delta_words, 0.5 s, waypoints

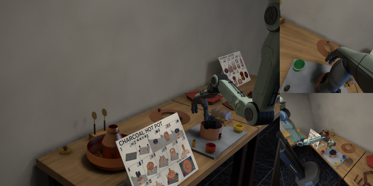R 358 702 1629, 1 100 -2, -38 2 92, 95, tips 20 -1 149, 30 112 150, 8 112 150, -13 48 80. Base. Camera 872, 1 34 94, 100 -2 0

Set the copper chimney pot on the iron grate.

R left 125 up 21 near 59 tipnear 3 ccw 11 tipright 2 close 9t499504499i501497500m500496500r500501500 B500500501
